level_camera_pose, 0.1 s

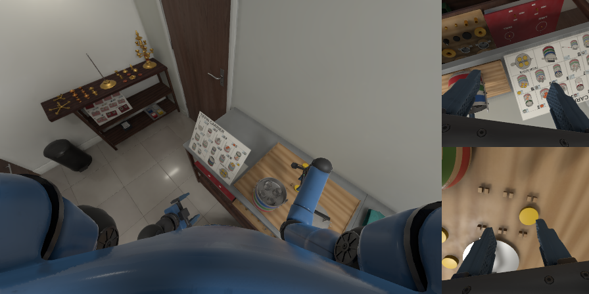R 450 818 282, 3 100 -3, 44 1 90, 57. L -134 700 142, 36 74 57, -47 -38 80, 94. Base. Camera 940, 0 84 55, 100 0 0
R613704321503600497544501590057 L467675286536574557453462580094 B500500500

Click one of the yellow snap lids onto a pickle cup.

R619713323501600500553500585057
